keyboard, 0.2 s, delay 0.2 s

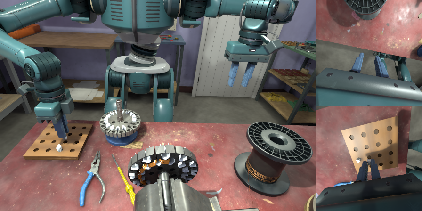R -277 373 420, -1 100 -1, -3 1 100, 11. L 261 226 513, 1 100 1, -100 1 0, 33. Base. Camera 432, 2 53 85, 100 -4 0

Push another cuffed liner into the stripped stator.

R> d48 r22 i1 q14 j2 x4
